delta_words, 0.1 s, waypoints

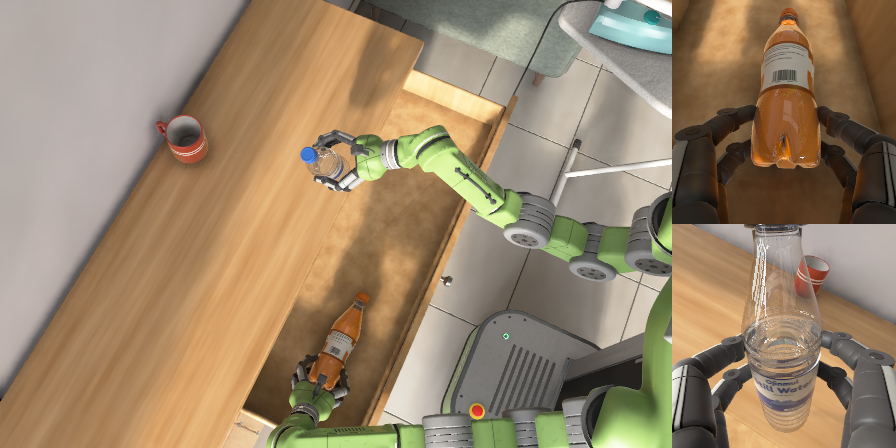R 3 1307 603, -86 50 10, -4 -25 97, 51, tips 18 -34 146, 18 33 146, -18 36 146, -18 -35 146. L 11 1540 193, 26 71 66, 90 7 -43, 54, tips 19 37 146, 18 -33 147, -18 -31 146, -18 35 146. Camera 2359, 2 94 34, 100 -2 0

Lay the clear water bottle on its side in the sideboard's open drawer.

R right 70 tipaway 5 ccw 5 tipright 8 close 14t500527491i500457483m500456483r500543483 L down 10 tipaway 1 open 1t500501500i500499500m500499501r500501501
